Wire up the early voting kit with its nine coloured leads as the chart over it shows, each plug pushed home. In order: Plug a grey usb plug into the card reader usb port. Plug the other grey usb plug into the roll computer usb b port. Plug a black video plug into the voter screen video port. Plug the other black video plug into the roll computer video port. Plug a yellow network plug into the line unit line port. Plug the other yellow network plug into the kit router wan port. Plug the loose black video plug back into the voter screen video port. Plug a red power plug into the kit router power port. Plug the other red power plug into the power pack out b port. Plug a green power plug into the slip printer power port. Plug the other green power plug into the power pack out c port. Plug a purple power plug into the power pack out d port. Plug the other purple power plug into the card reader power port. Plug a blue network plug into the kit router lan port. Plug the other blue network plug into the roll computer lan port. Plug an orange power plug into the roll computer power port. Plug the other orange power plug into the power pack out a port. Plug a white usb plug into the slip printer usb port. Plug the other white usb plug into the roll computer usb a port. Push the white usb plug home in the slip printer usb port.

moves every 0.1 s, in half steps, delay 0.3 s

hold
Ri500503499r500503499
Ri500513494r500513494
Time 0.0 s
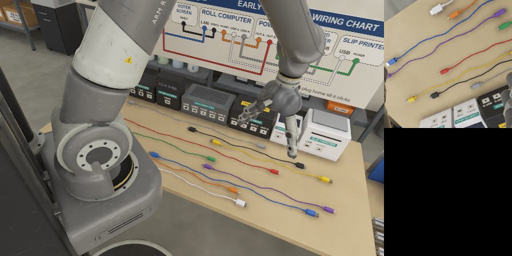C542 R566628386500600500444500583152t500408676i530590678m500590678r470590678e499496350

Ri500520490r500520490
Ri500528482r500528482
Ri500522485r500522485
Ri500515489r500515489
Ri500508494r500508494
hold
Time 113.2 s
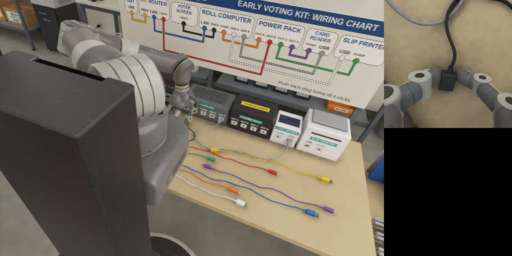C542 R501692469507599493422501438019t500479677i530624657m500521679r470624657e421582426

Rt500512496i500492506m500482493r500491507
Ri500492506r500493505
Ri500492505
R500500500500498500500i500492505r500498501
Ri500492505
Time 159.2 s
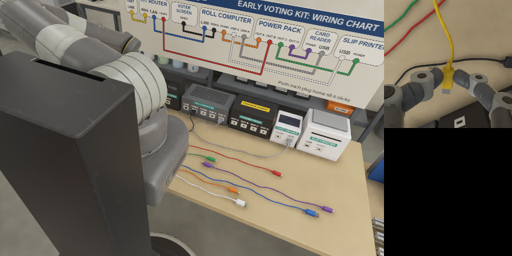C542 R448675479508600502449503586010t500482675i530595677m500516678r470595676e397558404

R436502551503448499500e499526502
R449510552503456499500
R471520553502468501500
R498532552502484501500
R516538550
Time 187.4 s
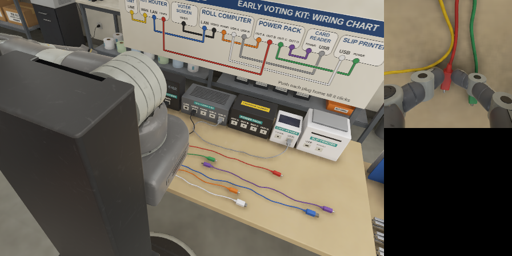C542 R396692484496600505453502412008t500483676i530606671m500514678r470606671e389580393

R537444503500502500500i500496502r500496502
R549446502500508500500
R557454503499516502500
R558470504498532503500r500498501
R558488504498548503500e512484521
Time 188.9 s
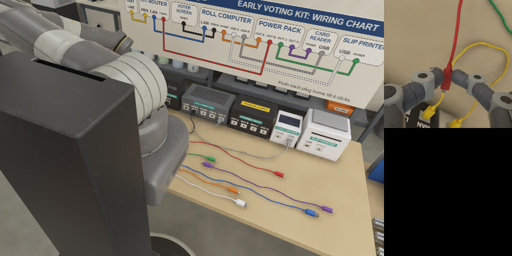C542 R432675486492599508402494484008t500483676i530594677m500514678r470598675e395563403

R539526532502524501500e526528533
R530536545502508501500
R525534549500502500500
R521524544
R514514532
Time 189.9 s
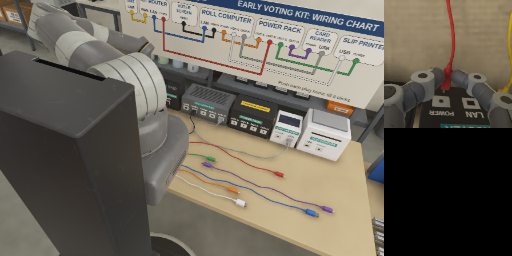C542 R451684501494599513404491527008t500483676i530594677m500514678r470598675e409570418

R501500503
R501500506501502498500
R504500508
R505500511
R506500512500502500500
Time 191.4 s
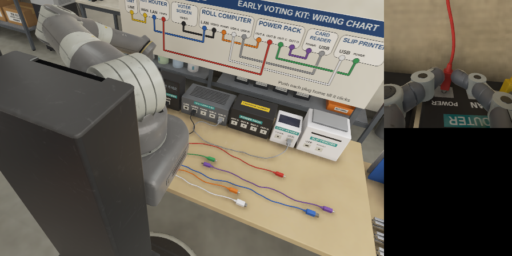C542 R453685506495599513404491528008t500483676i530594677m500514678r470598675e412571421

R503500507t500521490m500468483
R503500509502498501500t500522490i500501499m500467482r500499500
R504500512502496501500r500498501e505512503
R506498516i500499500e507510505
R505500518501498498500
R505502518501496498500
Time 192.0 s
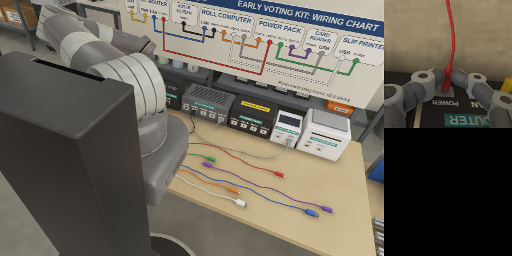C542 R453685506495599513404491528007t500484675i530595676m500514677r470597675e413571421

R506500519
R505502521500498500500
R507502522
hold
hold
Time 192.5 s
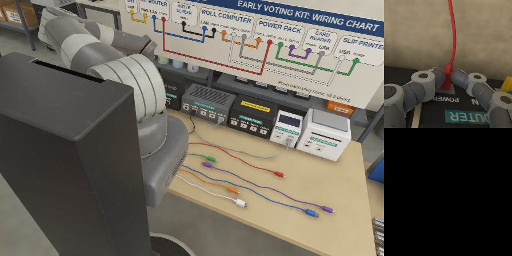C542 R454684507495599514404491525007t500484675i530594676m500514677r470596676e413573421

R502500511
R499500502500500500500t500516493m500474488
R499500502500500500500t500506498m500491497
Rt500499500m500501500
Rt500498500m500502500
Rt500497500m500503500
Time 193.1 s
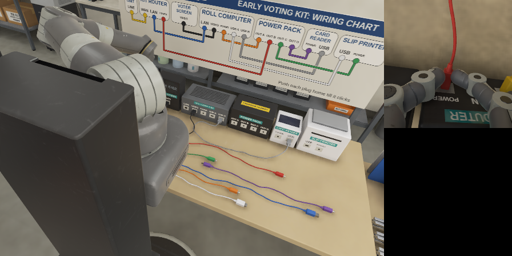C542 R454684507495599515404491525007t500484675i530594676m500514678r470595676e412572421

R501502503t500496500m500503500
Ri500502499r500502499
Rr500503499
hold
hold
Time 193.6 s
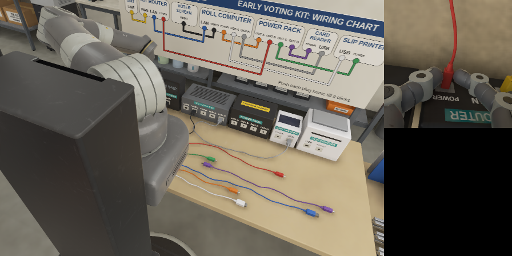C542 R454684507495599515403491525014t500481676i530594676m500518678r470595676e413572421

Rr500501499
Rr500501499
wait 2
R498492496
R496484492
R494470481i500507497r500506497
R497462469500498500500i500514492m500501500r500514492
R520468458498492499500t500499500i500517490r500519488
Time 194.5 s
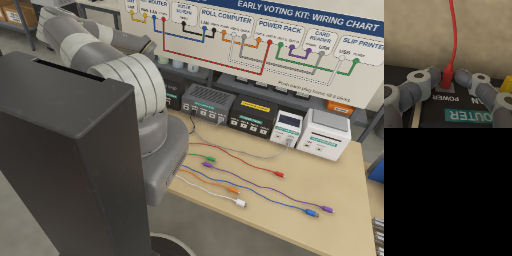C542 R454684507495599515403492525017t500478676i530596675m500519678r470599674e412572420

R545480449496488499500i500516490r500516489e495480494
R570492441496482499500i500512492m500501500r500513490e505490503
R584498439496478499500i500509493e515498513
R590502436496478499500i500508494r500505496e522500518
R592502437494478498500r500503498e525502520
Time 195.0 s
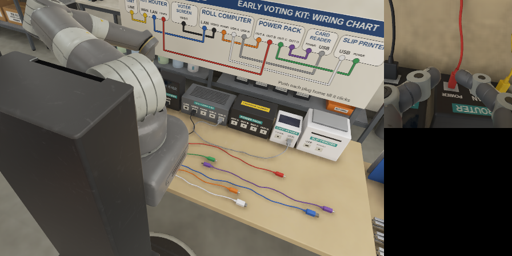C542 R458676498495599514402492519019t500478676i530613666m500520678r470616664e408564417

R589502438495478497500e528506522
R590502436495478497500e532510524
R590502436495480497500e532518524
R591502439497480498500r500501499e538522526
R589502438497478498500e539522527
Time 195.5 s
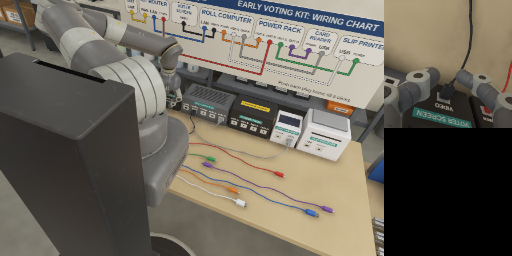C542 R482676480494599509400494498020t500478676i530625657m500521678r470625657e414564422

R590502436495478497500r500502498e545526526
R589500438496478495500e546526525
R589502438498478496500e549528524
R589502438498478496500e556530524
R590502436498480496500e557530523
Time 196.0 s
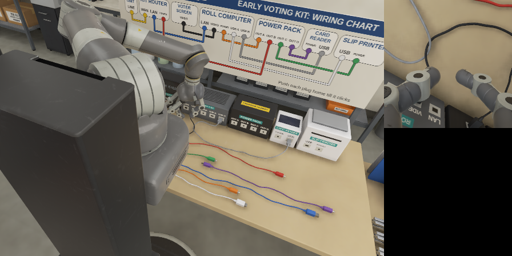C542 R508676463495600505403496477020t500478676i530624657m500521678r470623659e425570429

R589502438498480496500e561532520
R588502437498478496500e565534518
R588500437496478495500e567536515
R590502436496478495500e567536512
R589502438498478496500e574534510
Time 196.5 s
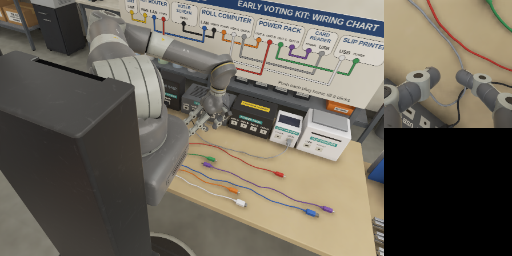C542 R533677445497600502410498457020t500478676i530624657m500521678r470623659e441578436

R588502437498478496500e574536505
R588502437499480494500e575536501
R588500437499480494500e580534497
R589502438501478496500e582532494
R589502438501478496500e584534488
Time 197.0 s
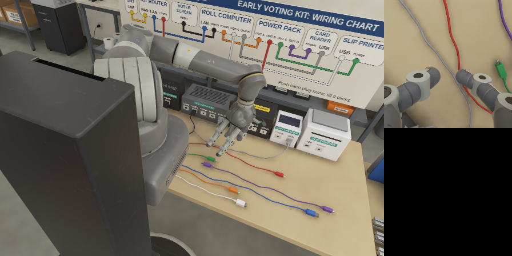C542 R561677426501600499423500436020t500478676i530624657m500521678r470623659e466590439

R586510438501484496500
R581518442501488496500
R563520454
R543518469499498497500
R521510488
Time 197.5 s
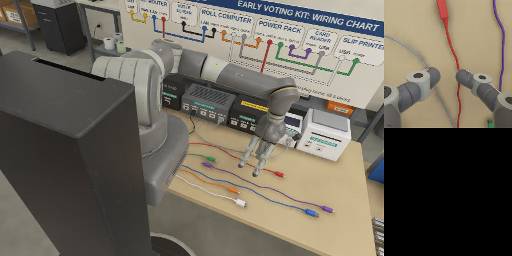C542 R583678410504600499436502424020t500478676i530624657m500521678r470623659e486596437

hold
R500500500
hold
hold
R504508498
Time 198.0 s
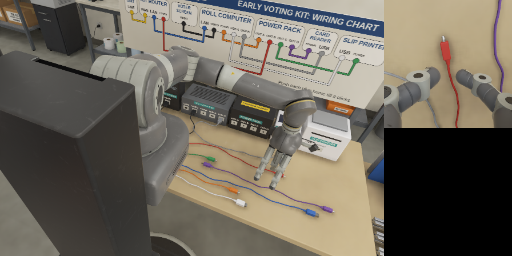C542 R594682403505600499438502421020t500478676i530624657m500521678r470623659e497599434

R508518496
R512526494500498500500
R512530494498496499500e509528487
R509528497
R504522498
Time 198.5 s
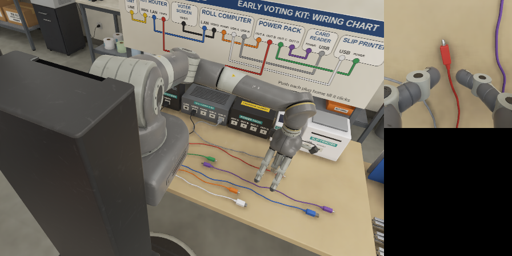C542 R595685402505600499438502421020t500478676i530624657m500521678r470623659e498601433

R500516500
R500514500
R500512500
R498508499
R500506500
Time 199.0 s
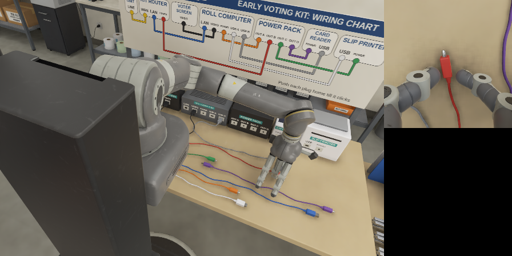C542 R596691401506600498440502420020t500478676i530624657m500521678r470623659e499606431

R500506500
Rt500504500m500497500r500502498
Rt500505500m500496500
hold
Rt500505500m500496500
Rt500505500m500496500
Rt500505500
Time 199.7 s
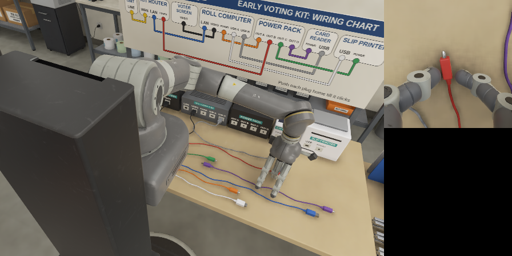C542 R597692402506600498440502420016t500479676i530624657m500518678r470622659e499606430

Rt500503498m500495498r500502498
Rt500507496i500496503m500489495r500498501
Rt500511495i500492507m500483493r500494505
Ri500492507m500485494r500492506
Ri500492506r500494505
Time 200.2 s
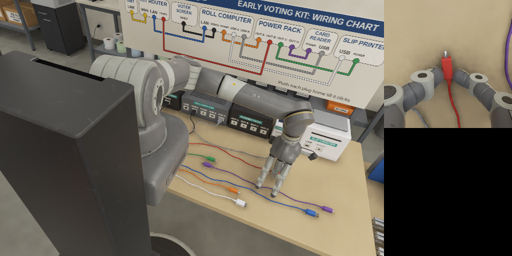C542 R597692402506600499440503420010t500482676i530624657m500515678r470621660e499606430

Ri500492506r500495503
Ri500492505r500498501
Ri500492505r500498501
R499500497i500493505r500494503
R498496499i500492505r500494504
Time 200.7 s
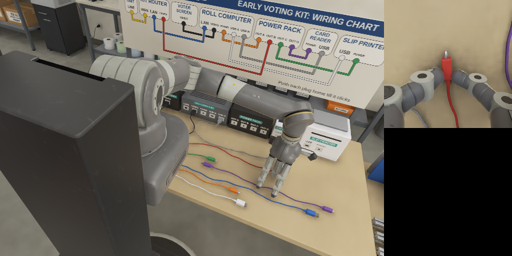C542 R597692402506600499440503420008t500483675i530613666m500514677r470610669e499606430

R498484499i500495503r500494504
R496472502i500500499r500495503
R489458512i500500499m500485494r500499501
R481448524i500498501e476474517
R473446532500496500500i500494503r500501499
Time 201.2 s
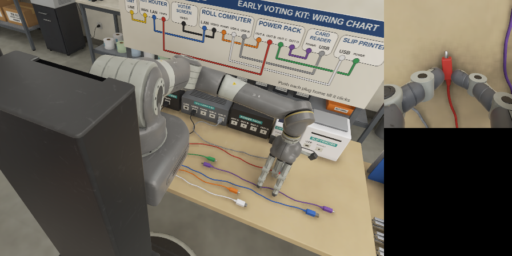C542 R596690401506600498439502420008t500483675i530602674m500514677r470603673e499604431

R465450537498490499500i500494503r500504497
R464466538496476495500
R467484538495460489500i500497501r500499500
R469496534495452487500e424540494
R468500532497450486500e427532493
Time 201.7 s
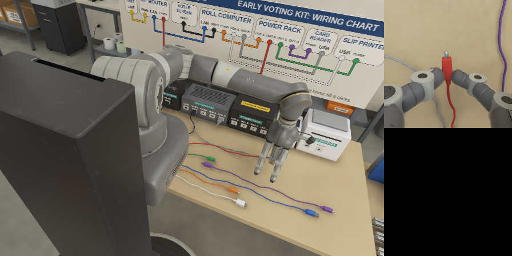C542 R590678408507600498443503418008t500483675i530598675m500514677r470602674e491598435

R468500532497448486500i500499500r500495502e429512497
R467500533500448486500e434496501
R467500533503450485500r500496502e438488501
R468500532503450485500r500496502e442488499
R468500532503448485500e452484499
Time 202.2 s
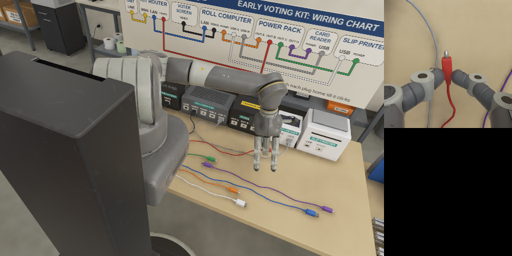C542 R581675418520598501485504401008t500483675i530595676m500514677r470601674e471605435

R468500529505448486500e459490496
R468500532508448488500e468486500
R470500530508448488500e477492499
R471500531510448490500e485508494
R471500531511450491500e494502498
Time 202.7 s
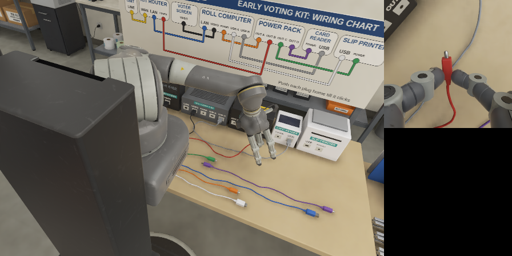C542 R572675428530593519540506408008t500483675i530594676m500514677r470595676e454601434

R474502531513450492500e509494504
R478504531515452493500e518498505
R489516536511466495500e519508501
R503526541506480499500e520512499
R509526536502490501500e519502504
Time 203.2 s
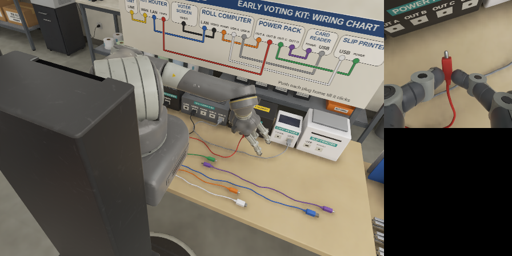C542 R564675438524587542579507439008t500483675i530594676m500514677r470595676e453602434

R510520524e514496505
R504510512
R502502504
hold
hold
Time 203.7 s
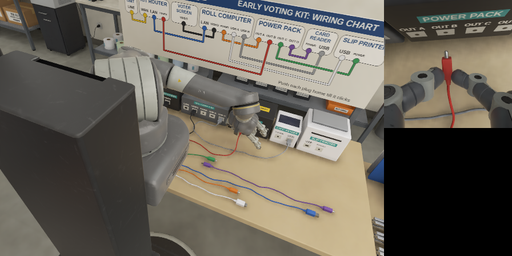C542 R564681446519586548587508451008t500483675i530594676m500514677r470595676e456603434

hold
R498500499
hold
R500500500
hold
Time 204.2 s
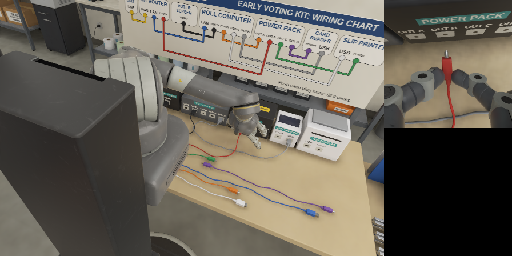C542 R564681447519585548587508451008t500483675i530594676m500514677r470595676e457603434

hold
R501502503496500502500
R503502507488500506500
R505504511479498510500
R507506515470498511500
